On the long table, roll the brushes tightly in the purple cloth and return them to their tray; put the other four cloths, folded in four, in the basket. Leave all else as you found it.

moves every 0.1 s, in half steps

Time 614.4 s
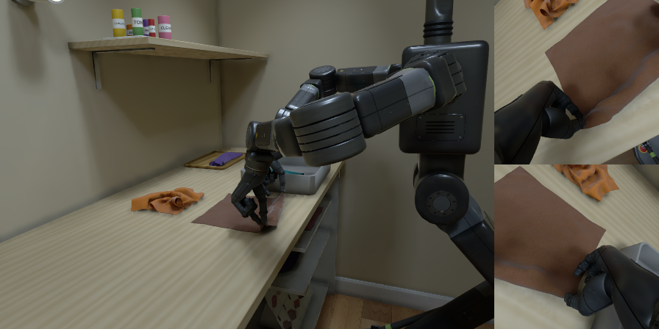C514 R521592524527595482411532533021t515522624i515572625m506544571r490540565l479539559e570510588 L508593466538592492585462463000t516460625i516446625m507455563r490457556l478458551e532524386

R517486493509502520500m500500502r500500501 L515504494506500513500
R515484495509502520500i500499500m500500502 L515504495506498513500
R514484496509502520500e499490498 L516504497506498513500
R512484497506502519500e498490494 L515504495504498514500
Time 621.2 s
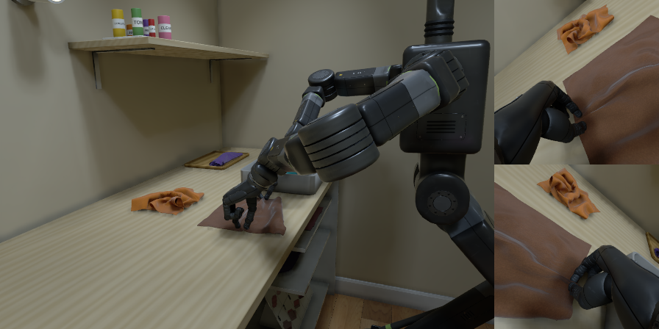C514 R512599528498600493406501535000t516541621i518554623m507544564r490541557l479541552e569514586 L495598471503600507594500465001t515465625i516441626m506457575r491460566l479461560e535529384

Rt502520492i502481492 Lt500494499i501508499
Ri502481491r500502499 Lt500495500i501507499
Rt502521491i502480491 Lt500495500i500501500
Lt500494500i500501499
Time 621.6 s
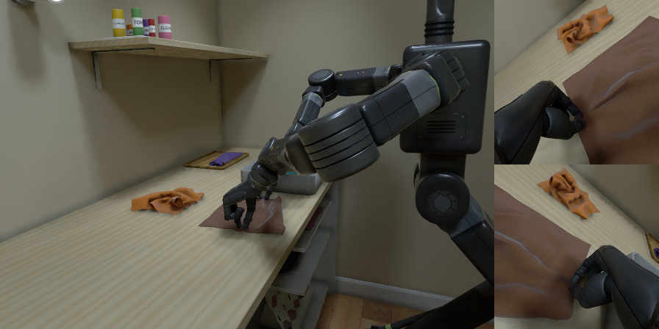C514 R512599528498600493406500535000t515541622i517554623m507545563r490543556l478541551e569514586 L495598471503600507594500465000t515461625i516444627m506457575r491460566l479461560e535529384

Lt501488496i502514495m500500498r500500499l500500499
Rt503522490i504479490 Lt502478491i504525490m500500497r500500497l500500497
Lt504471485i507534484m500500497l501500497
Lt503470485m500500497r500500497
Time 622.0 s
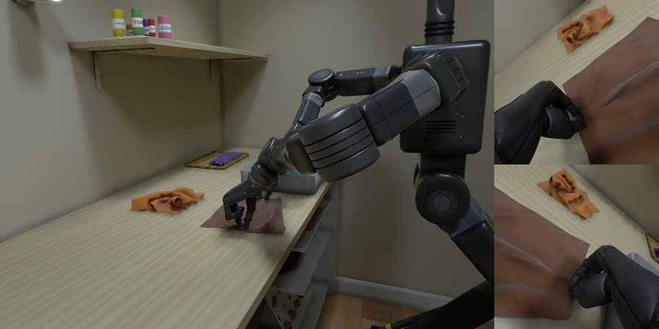C514 R512599528498600493406500535000t515540622i517554623m507545563r490543556l478541551e569514586 L495598471503600507594500465000t515462625i517447626m506457572r491460563l479461557e535529384

Lm500500497r499500497l501499497
Lm500500497
Lm500500497r500500497l500500498
Lm500500497r500499497l500500498
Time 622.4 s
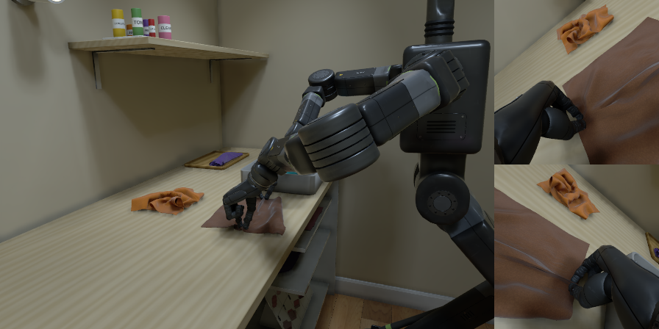C514 R512599528498600493406500535000t515540622i517554623m507545563r490543556l478541551e569514586 L495598471503600507594500465000t515462625i516448626m506456568r490460560l479460554e535529384

Lm500500497l500500498
Lm500500497r500499497l500499498
R503504503 Lm500500497l500499498
R505496502 L504500500m500499498r500499498
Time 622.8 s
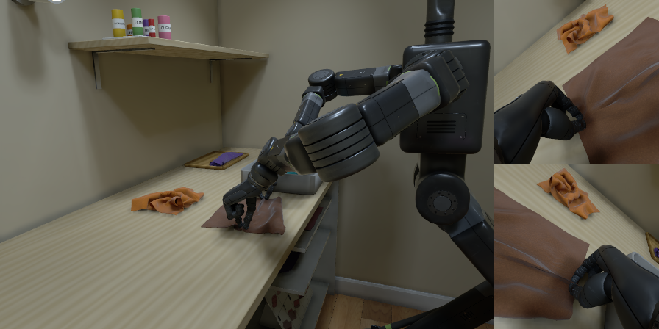C514 R513599528498600493406501535000t515540622i517554623m507545563r490543556l478541551e569514586 L495598471503600507594500465000t515462625i516448626m506456564r490459557l478459552e535529384

R507486501 L504488500l500499499
R508474499 L504478498500500500500m500499499r499499499
R507466497 L504466498i506529485r499499499
R509462496 L508462499
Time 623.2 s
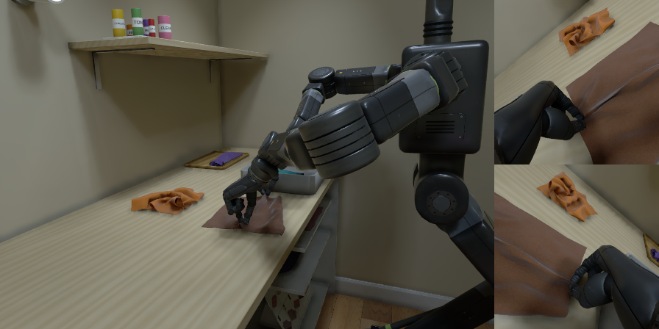C514 R514594527498600493406501535000t515540622i517554624m507545563r490543556l478541551e569512587 L496593470503600507594499466000t515462625i517448626m506455563r490457556l478458551e535527383

R510460498501502502500t503523490e502474504 L508460499500502500500r500499500
R510462498e501474502 L506462499
R509464496e500474500 L504464498
R508468499 L504466500501502502500
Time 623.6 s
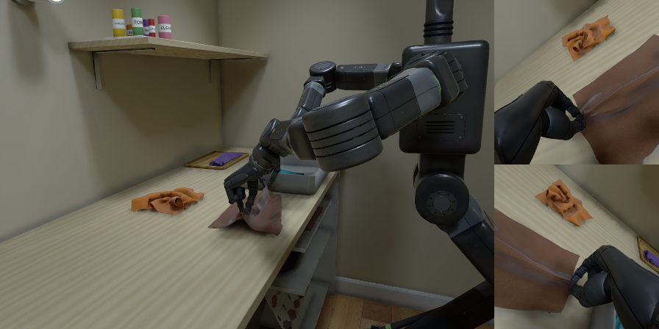C514 R515587527498600494407500536000t515541623i517555624m507545563r490543556l478541551e570507587 L497586470503600507594499465000t515462625i517448626m506455563r490457556l478458551e536524382

R508474499500502500500i504478489 L504472500
R506484499 L504484500
hold
hold
hold
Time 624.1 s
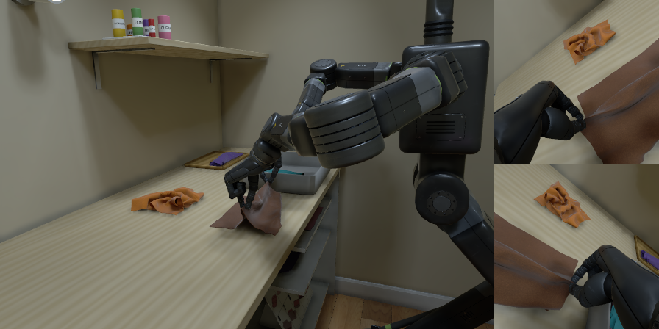C514 R516584526498600494407500536000t515541623i516555624m507545563r490543556l478541551e570505588 L497584470503600507593500464000t515462625i517448626m506455563r490457556l478458551e536523381

hold
R507486497 L504484500
R513472494 L508470499498500501500
R515462495501500502500 L509460496
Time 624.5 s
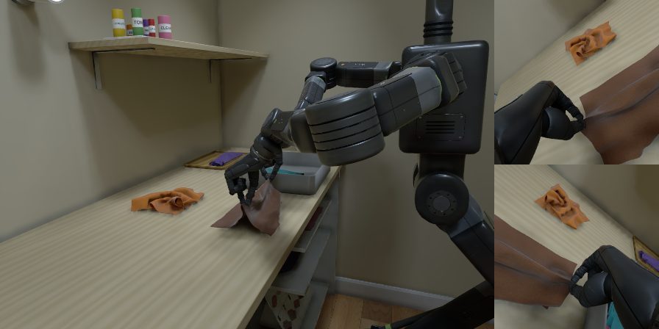C514 R517581525497600494407500536000t515541623i516555624m507545563r490543556l478541551e570503588 L497580469502600506593500464000t515462625i517448626m506455563r490457556l478458551e536522381

R517460495 L511458495499502503500
R521456493503502501500e500468496 L513454494
R522452490e501464493 L515452495499502503500e506478489
R526452489503502501500e502464495 L519450494
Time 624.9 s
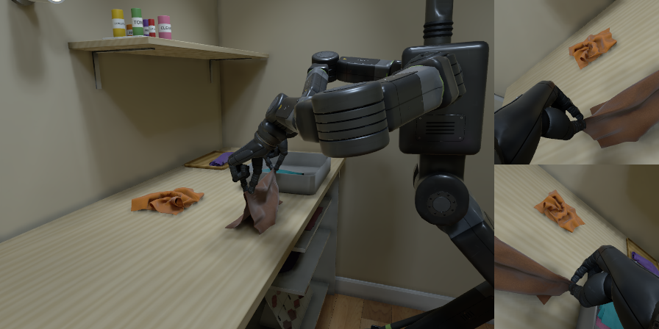C514 R521572524497600495407499537000t515541623i516555624m507545563r490543556l478541551e571497587 L500571468501600506593502463000t515462625i517448626m506455563r490457556l478458551e537519378

R528450488 L523448492499500503500
R530452489501500502500 L526454489499500503500
R530456489501500502500 L528458490502500504500
R528460490502500504500 L528460490
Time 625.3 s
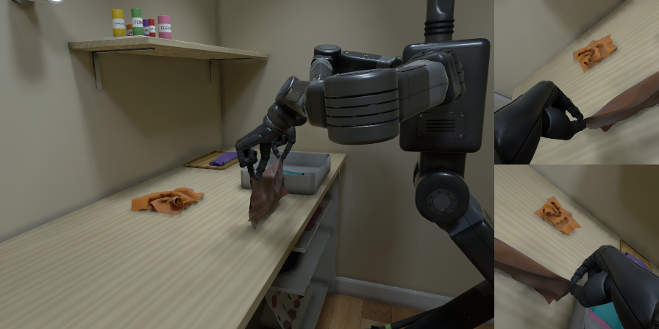C514 R526564522495600496407497538000t515541623i516555624m507545563r490543556l478541551e572491587 L504563466499600506593503463000t515462625i517448626m506455563r490457556l478458551e540515376

R528464488 L526464491501500502500
R524468490501500502500 L524468490501500502500
R521470493501500502500 L521472493
R514482496e502484495 L514482496
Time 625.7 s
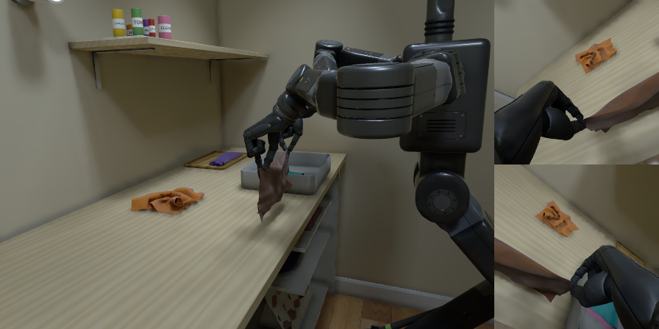C514 R531557519493600497407495538000t515541623i516555624m507545563r490543556l478541551e572488586 L509556464497600507593505463000t515462625i517448626m506455563r490457556l478458551e543512373

R506492499e501486493
Re499498498
hold
hold
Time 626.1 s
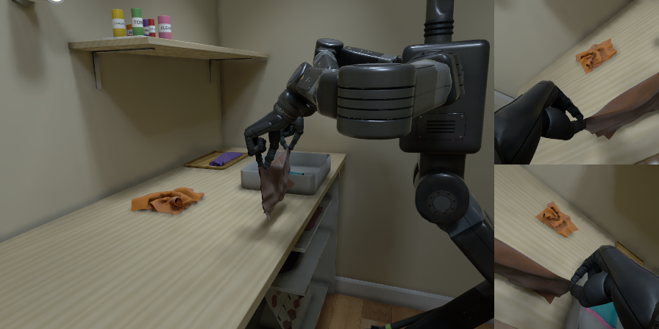C514 R531556519493600497407495538000t515541623i516555624m507545563r490543556l478541551e572486586 L509556464498600507593505463000t515462625i517448626m506455563r490457556l478458551e543512373

hold
hold
hold
L501498502
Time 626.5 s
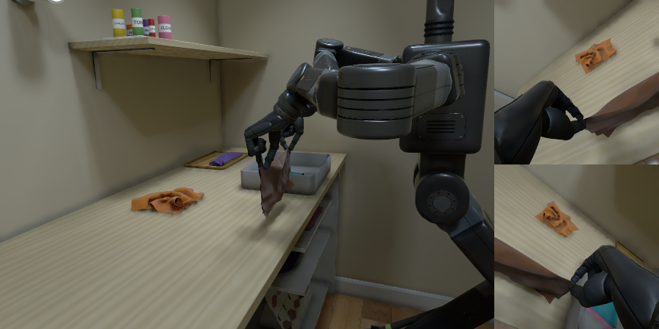C514 R531556519493600497407495538000t515541623i516555624m507545563r490543556l478541551e572487586 L509556464498600507593505463000t515462625i517448626m506455563r490457556l478458551e543512373

hold
L502498504
hold
hold
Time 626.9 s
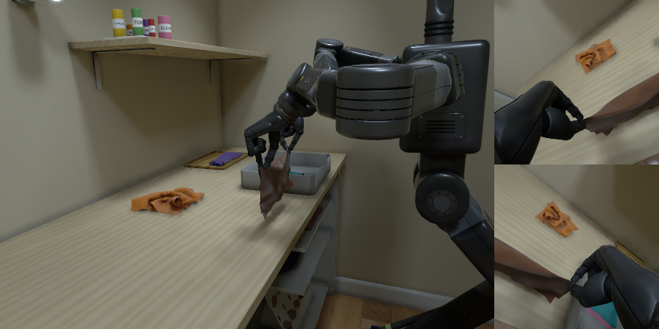C514 R531556519493600497407495538000t515541623i516555624m507545563r490543556l478541551e572487586 L509556464498600507593505463000t515462625i517448626m506455563r490457556l478458551e543512373

hold
hold
hold
hold
R499510503 L499510503
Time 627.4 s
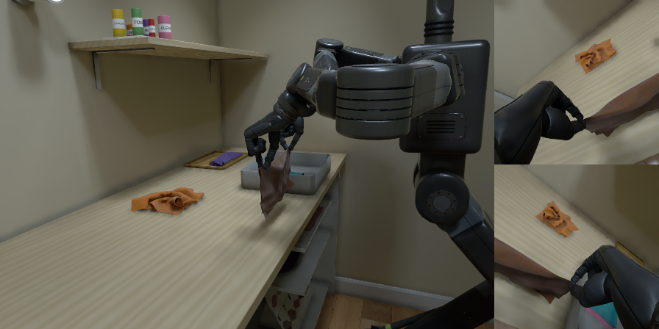C514 R531556519493600497407495538000t515541623i516555624m507545563r490543556l478541551e572487586 L509556464498600507593505463000t515462625i517448626m506455563r490457556l478458551e543512373

R495520504 L495520504
R493528505 L493526505
R492528506 L491526504
R490528507 L490528507
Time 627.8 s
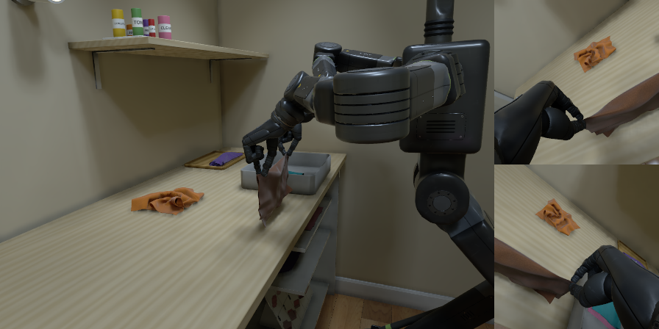C514 R529562520494600497407495538000t515541623i516555624m507545563r490543556l478541551e571490586 L507561465498600507593505463000t515462625i517448626m506455563r490457556l478458551e542514373

R488526507 L488526507
R485528511e495510498 L484528509
R481528512e497512499 L481526511
R479526511 L479526511
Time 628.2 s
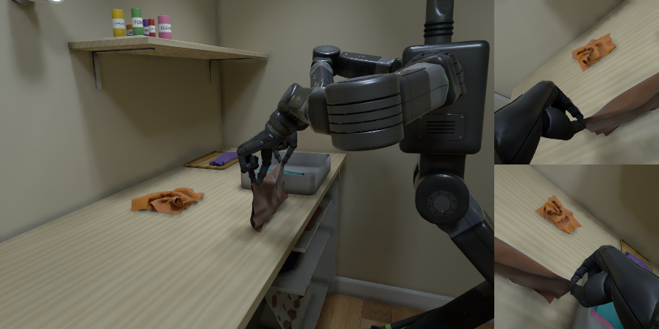C514 R526568522494600497407495537000t515541623i516555624m507545563r490543556l478541551e571493586 L504567466498600507593505463000t515462625i517448626m506455563r490457556l478458551e541517375

R475524513499500498500 L475526513
R474526516 L473526514499500498500
R470526517499500498500 L471526515
R470528515499500498500 L470526517498500496500
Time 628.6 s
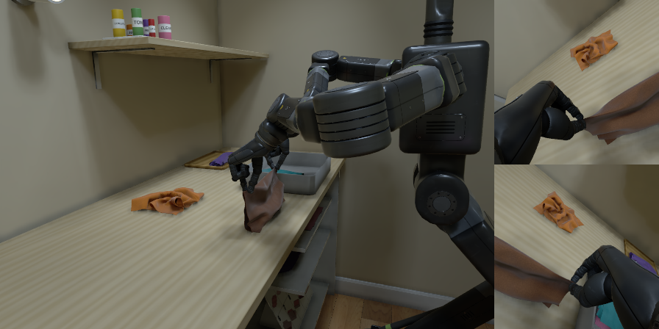C514 R521572524495600497407496537000t515541623i516555624m507545563r490543556l478541551e570497587 L499572468499600507593504463000t515462625i517448626m506455563r490457556l478458551e537520379

R468528516498500496500 L470528515e480506524
R470530515498500496500 L468528516498500496500e480508524
R470528515497500497500 L470528515498500496500e481512526
R470528515497500497500 L470528515498500496500e481512526
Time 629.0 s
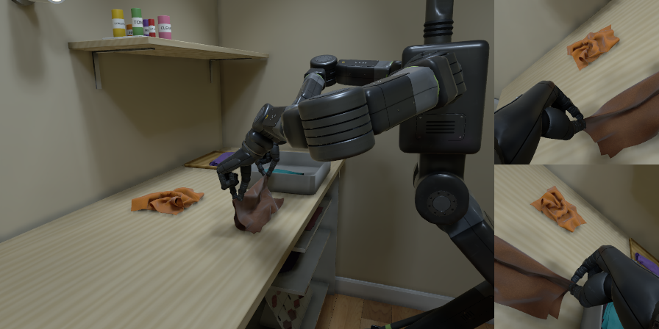C514 R514579527498600496407500537000t515541623i516555624m507545563r490543556l478541551e570501587 L491579472502600505593500463000t515462625i517448626m506455563r490457556l478458551e533522384

R470528517498500494500 L470528515498500496500e483512525
R470526517 L470526515498500496500
R470526515498500496500 L471526515498500496500
R471526515498500494500 L471524515498500494500
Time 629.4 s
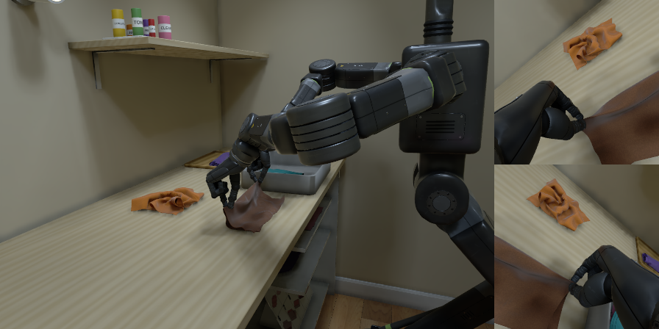C514 R507586530501600494407503537000t515541623i516555624m507545563r490543556l478541551e569505586 L485586475505600504593497463000t515462625i517448626m506455563r490457556l478458551e530524389

R473524514496500495500 L472522516498500494500
R473522514497500497500e494512492 L471520515497500497500
R473520514498500496500 L475520513497502497500
R475518513498500496500 L475518513498502496500
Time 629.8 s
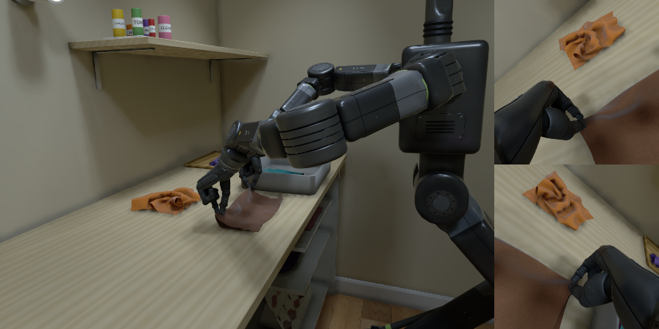C514 R502590532505600492407507537000t515541623i516555624m507545563r490543556l478541551e568508584 L480590477509600502592493463000t515462625i517448626m506455563r490457556l478458551e526527394

R477518512498500494500 L477516512498500496500
R479516511 L479516511498500494500
R479514511498500496500 L479514511
R479512511498500494500 L477512512498500496500
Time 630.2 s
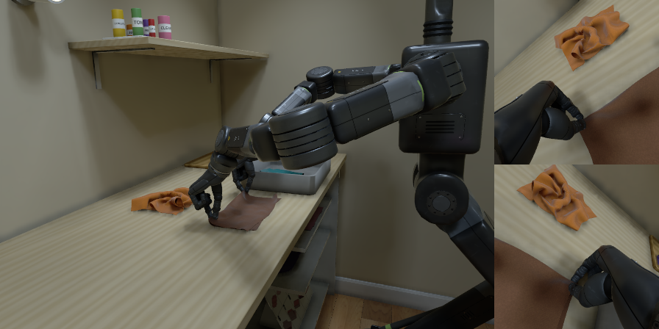C514 R496595535509599491408511537000t515541623i516555624m507545563r490543556l478541551e566511582 L474594480513599501592488462000t515462625i517448626m506455563r490457556l478458551e524528399

R479510511 L481510511498500496500
R488506507 L488504507
L497500503
hold
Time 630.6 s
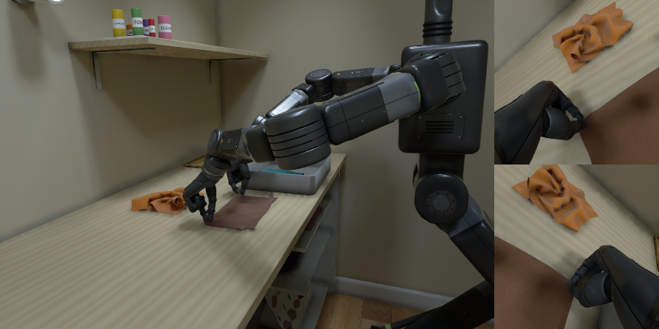C514 R493597536511599490408514537000t515541623i516555624m507545563r490543556l478541551e566513581 L471596481515599500592486462000t515462625i517448626m506455563r490457556l478458551e523529403

R503496501500500500500
hold
hold
hold
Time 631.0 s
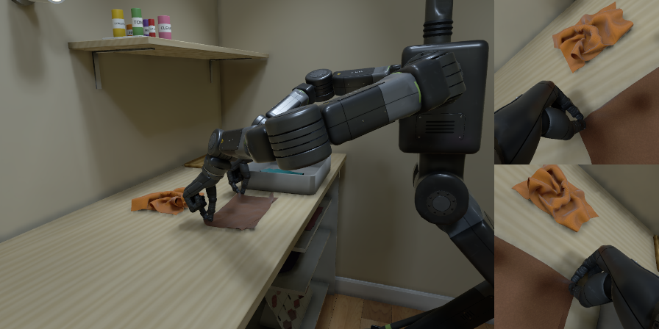C514 R493596536511599490408514537000t515541623i516555624m507545563r490543556l478541551e566513581 L471596481514599500592487462000t515462625i517448626m506455563r490457556l478458551e523529403

R499498503t503520491i504481491m500500501r499500501 L499496503t503472487i505525487m500500501
R495498504t501506497i501494497m500501503r500498503l500499501 L495496504t501488494i502509495m500501505r500500503l500500502
R493496505t500490501i499509501m500499508r500498505l501498506 L492496506t500507499i499487501m500501509r500502505l501502503
R493496505501500502500t500484502i498514502m500499509r500498508l501498507 L492496506501500502500t499514500i498483500m500499507r500503508l501503507
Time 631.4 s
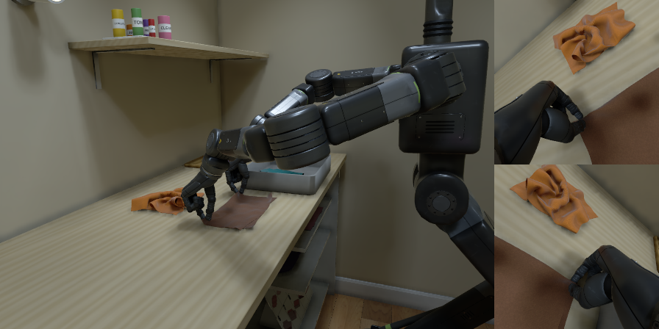C514 R492596537511599490408514537000t515540622i516556623m507545566r490541559l478540553e565513580 L470596481515599500592487462000t516462624i517446625m507456568r490458559l478459553e522529403

R492494506502500506500t500482502i498515502 L492494506502500504500t499516501i498482500m500499504l501502506
R492494506502500506500t500490501i499508501m500499504r500500504l500500503 L492492506502500506500t500509500i499491499m500500502r500501505
R492492506502500506500t500497500i500502500m500500502r500500502 L493490505503500507500i500498500r500500502
R493490505501500508500l500500501e497492497 L493490505503500507500m500500502l500500501
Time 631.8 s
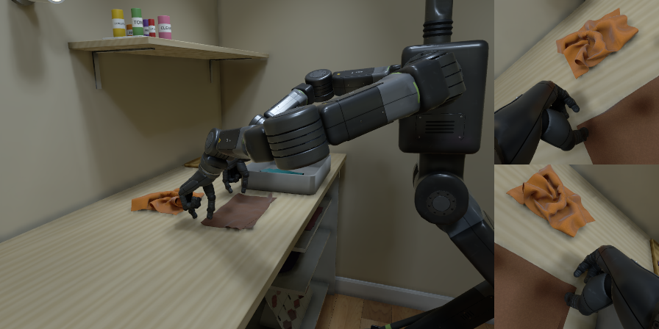C514 R489595538507599492407510537018t515524624i515570626m507544574r490540566l479539559e565513580 L467595483511599502592491462018t515476624i515430625m507456573r490460566l479461559e522530404

R495488504 L495488504m500500502
R497486503502500506500 L497486503502498504500
R500486504 L499486503500498504500m500501501
R503486501502500504500 L503488501500500504500
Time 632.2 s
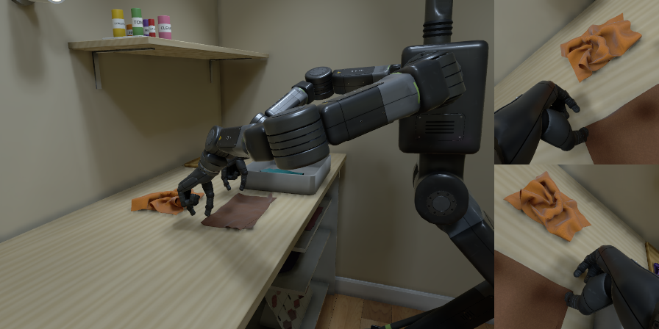C514 R488593538504600493407506537018t515524624i515569625m507544574r490540566l479539559e565511580 L466593483508600503593493463018t515476624i515431626m507456574r490460566l478461559e522529404

R512480497500500504500 L511482495504502505500e505490482
R523472492501500506500 L521476489506502504500e511486469
R534468488501498506500 L533474481506502504500e516486462
R542470482501498506500 L540476481506502504500
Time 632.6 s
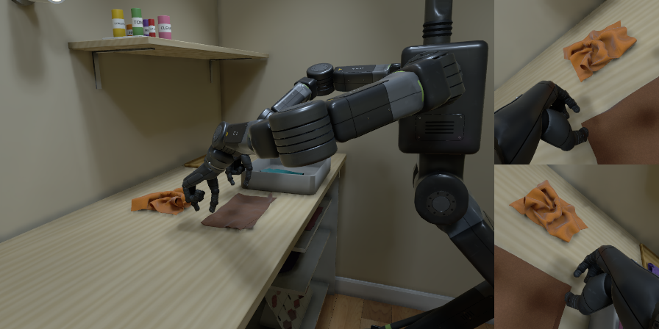C514 R493588537500600494407502536018t515524624i515569625m507544574r490540566l479539559e567508583 L471589481505600506592498461017t515476624i515431626m507457575r490460566l478461559e524527398

R550478479 L545482478
R558488477 L551492478
R561492476e507490510 L555496476
R561496474e506490508 L552498475
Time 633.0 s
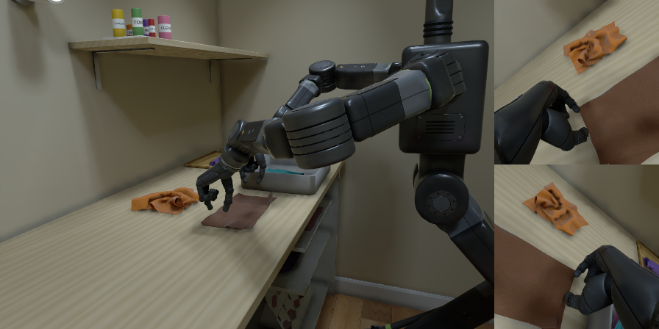C514 R504586531498600494407501536018t515524624i515569625m507544574r490540566l479539559e569506586 L480587476504600508592499461017t515476624i515431626m507457575r490460566l478461559e529526390

R557496475e505494507 L551498476
R552496480e505498507 L547498477
R547496482e502498504 L542498482
R541498484e501498502 L536500487
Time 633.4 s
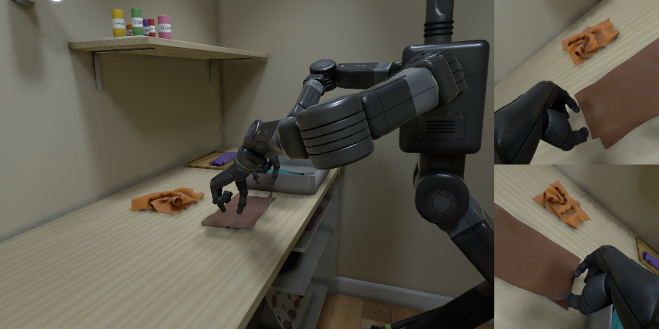C514 R513585528498600494407501536018t515524624i515569625m507544574r490540566l479539559e570505587 L488587472504600508592499461017t515476624i515431626m507457575r490460566l478461559e533524384

R526498491e501498502 L523498492
Re500498500
R503500501
hold
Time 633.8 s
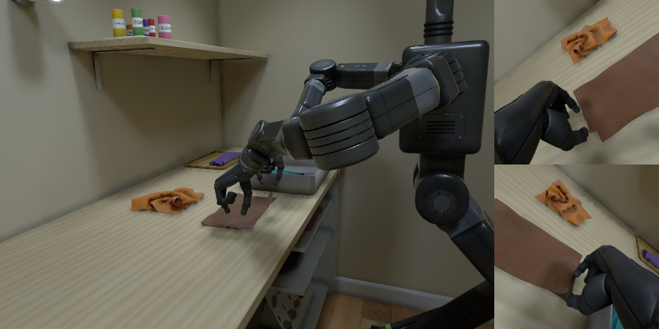C514 R516585526499600494407501536018t515524624i515569625m507544574r490540566l479539559e570505587 L491588471504600507592499461017t515476624i515431626m507457575r490460566l478461559e535524383

hold
hold
R504504500498492501500t500501500i500499500 L501504502t500498500i500502500
R505512502498482501500t501504499i501495499 L499510503500498500500i500504499m500500499
R506518504501474502500t500501500i500499500 L497516503500494500500t501492499i501509498m500500497r500500498l501500498
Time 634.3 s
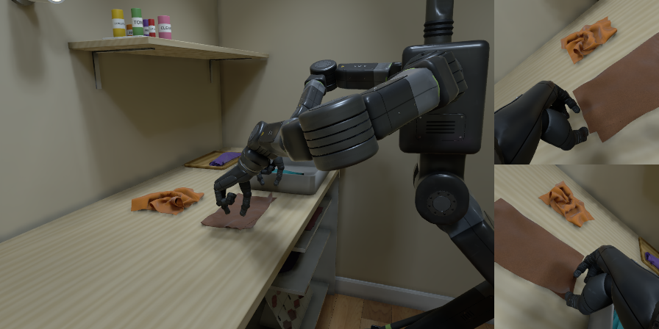C514 R516586526499600493405501531016t515525624i515568625m507544574r490540566l479539559e571506588 L491589471504600508592499461015t515475624i515433625m507457574r490460566l478461559e534525383

R506520504501472502500 L495516504t500499500i500501500m499500500r500500501l501500500
R508518503500474500500 L497516503500494500500t500495499i500504499m499500500r500500499l500500499
R508518503500478500500e510504513 L499514503t499503501i499496501m500500502r500500501l500500501
R503520503499486503500e505508507 L501518502
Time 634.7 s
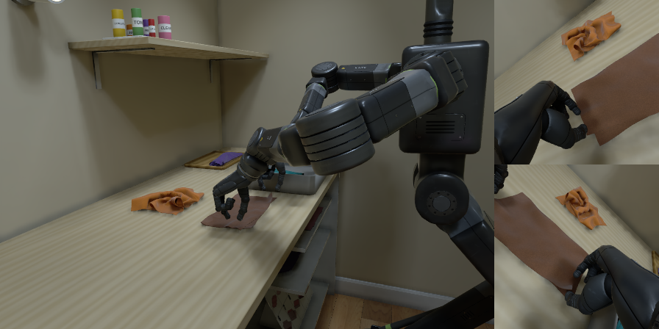C514 R517591527500600494401501513016t515525624i515568625m507544574r490540566l479539559e573507591 L490592471504600508594499465009t515471624i516436624m506457574r490460565l479461559e534527385

R503524501e500514500 L501522502
R503524501500500500500 L503526501
R503520501 L501522502
R503516501 L503518501
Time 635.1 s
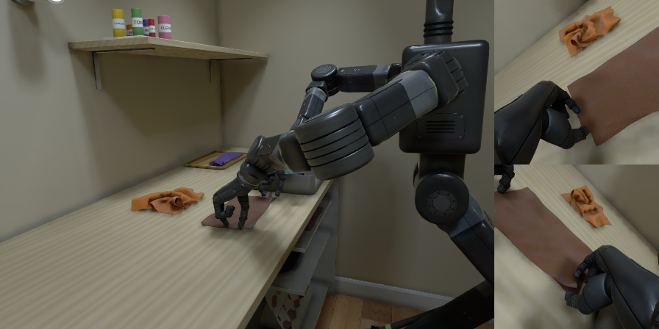C514 R517596527499600494401500511016t515525624i515568625m507544574r490540566l479539559e572510591 L489597471504600508594499465014t515474625i515433625m506457575r490460566l479461559e534529386

R503512501 L503512501
L504510500
hold
Li500498501
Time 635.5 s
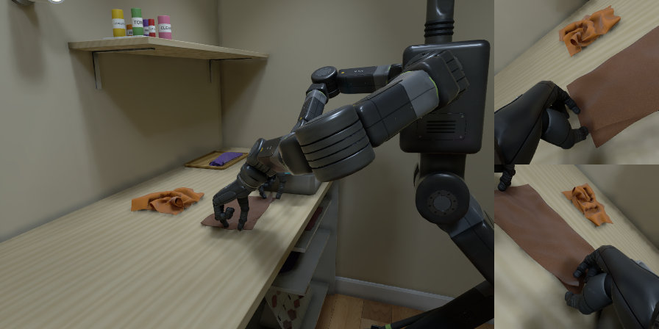C514 R517597527499600493401500511016t515525624i515568625m507544574r490540566l479539559e572512591 L489598471503600508594500465014t515474625i515434625m507457575r490460566l479461559e534529386

hold
Li500497501
hold
hold
R499498503
Lt500499499i499496500
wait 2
Li500497501
Lt501496500i501503500m500500499r500500499l500500499
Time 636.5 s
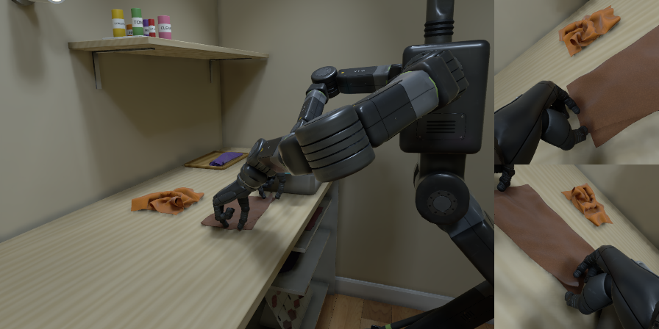C514 R517597527499600493401500511016t515525624i515568625m507544574r490540566l479539559e572511591 L489598471503600508594500465013t515473624i515434625m507457575r490460566l479461559e534529386

Rt500504500i500495500 Lt501490498i501509498m500500497r500500497l500500498
Lt501485496i502514496l501500497
Rt500504500i500494500 Lt501487496i502513496m500500497r500500497
Rt500504500i501494500 Lt501491497i502509497m500500497r500500497l501499497
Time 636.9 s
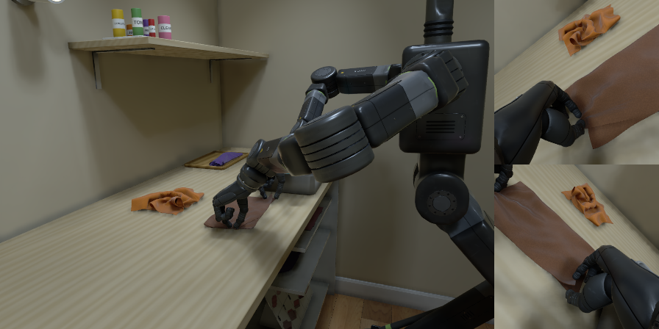C514 R517597527499600493401500511011t515528624i515564626m507544574r490540566l479539559e572511591 L489599471504600508594499465000t516462621i517444622m507457572r490460563l479461557e534530386

Ri501494500 Lt501494499i501505499m500500497
Rt500504500i501494500 L504502500500498500500m500500497r500500497l500500498
Rt500504500i501494500 Li500506499m500500497r500499497l500500498
Rt500504500i501494500 Lt501493498i501507498m500500497l500500498
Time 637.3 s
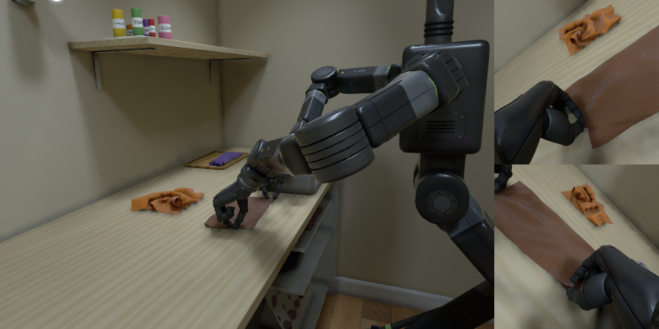C514 R517597527499600493401500511002t515533624i516556626m507544574r490540566l479539559e572511591 L489599471503600508594500466000t516460621i517445622m507457568r490460559l479460554e534530386

Rt500504500i501494499 Lt501492498i501508498m500500497r500499498l500499498
Rt500504500i501494499 Li501508497m500500497r500499498
Rt499504500i500495499 Lt501491497i501509497m500499498l500499499
Rt500505500 Lt501490497m500499498r500499499l500499499
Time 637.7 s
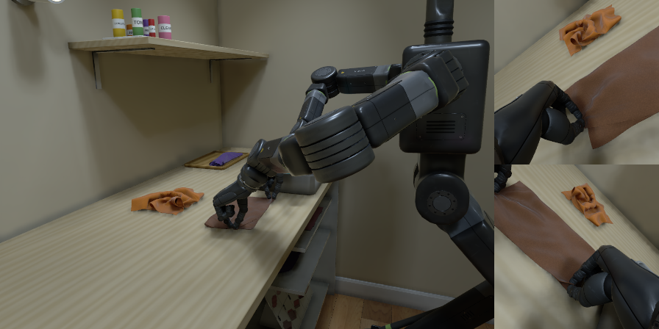C514 R517597527499600493401500511000t515537624i517551626m507544574r490540566l479539559e572511591 L489599472503600509594500466000t516460622i517446623m507456564r490459557l479459552e534530386

Rt500506500 Lr499499499
Rt500507499 Lm500499499r499499499
Rt500507498i501494498 Li502510496
Rt501513495i502487495m500500498r500500498l500500498 Lt501490496
Rt502519493i504481492m500500497r500500497l501500497 Lr500499500
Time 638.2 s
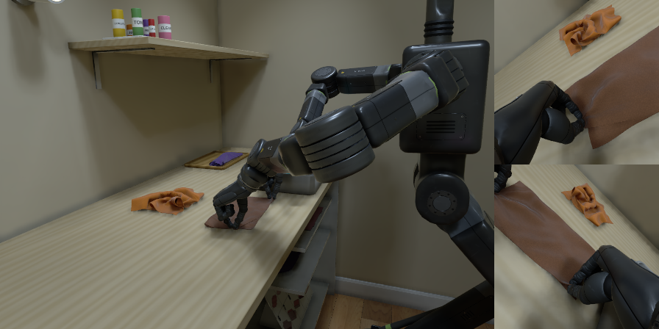C514 R517597527499600493401500511000t515538625i517549625m507544573r490540565l479539558e572511591 L489599471503600509594500466000t516460622i517446623m507455563r490458556l478459551e534530386

Rt502521492i504480491m500500497r500500497
Rm500500497r500500497l501501497
Rm500500497r500500497
Rm500500497r500500497l500500498
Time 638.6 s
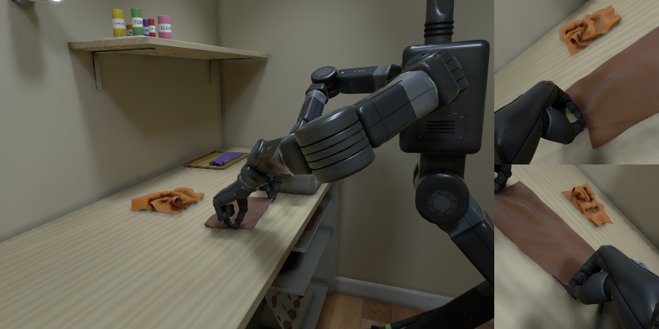C514 R517597527499600493401500511000t515538625i517548625m507544569r490540561l479540555e572511591 L489599471503600509594500466000t516460622i517446623m507455563r490457556l478459551e534530386

Rm500500497r500500497l500500498
Rm500500497l500500498
Rm500500497r500501497l500501498
Rm500500497l500501498
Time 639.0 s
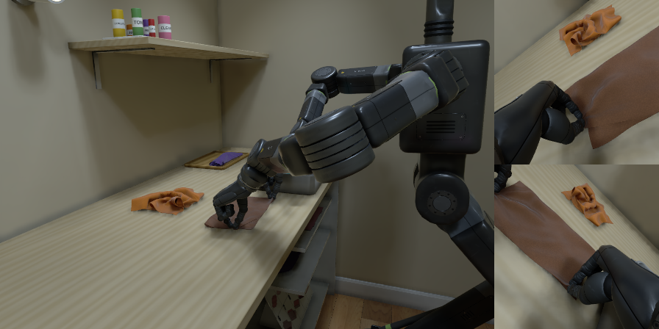C514 R517597527499600493401500511000t515538625i517548625m507544565r490541558l479540552e572511591 L489599471503600509594500466000t516460622i517446623m507455563r490457556l478459551e534530386

L504504500
R501494502m500501498r499501499l500501499 L504498500
R501488502 L504490500
R501482502r500502499 L503480501
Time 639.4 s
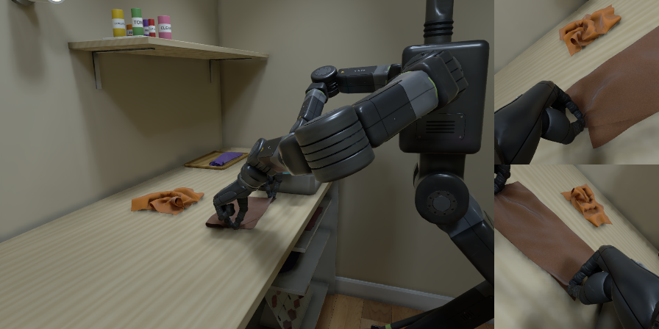C514 R517596527499600493401500511000t515538625i517548625m507545563r490542556l478542551e573511591 L489598471504600508594499466000t516460622i517446623m507455563r490457556l478459551e534529386

R503482501 L503474501
R504480505 L507472501
R508482508 L513474501
R511492510 L520484502
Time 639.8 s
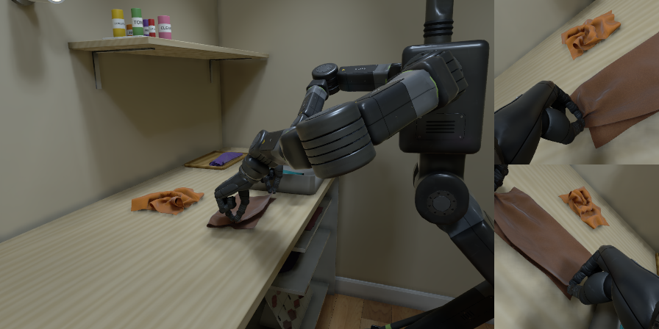C514 R518593528499600493401500511000t515538625i517548625m507545563r490543556l478542551e573509592 L491593471504600508594499466000t516460622i517446623m507455563r490457556l478459551e534528385

R513502510 L527494501
R514510507 L527504501
R511512504e501504502 L523510499
R510514502e499504498 L521514498e501500497
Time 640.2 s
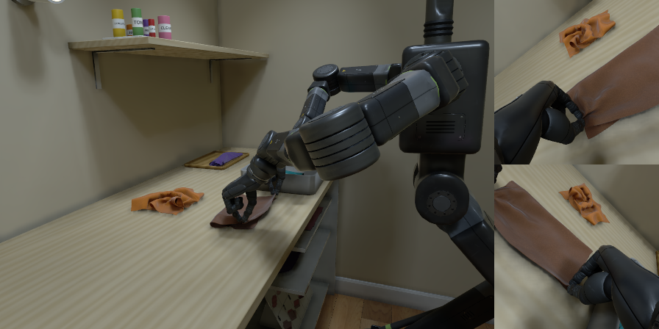C514 R520595529499600493401500511000t515538625i517548625m507545563r490543556l478542551e575510594 L496594471504600508594499466000t516460622i517446623m507455563r490457556l478459551e535528384

R506510499 L516512497
R506506499 L509504500
hold
hold
hold
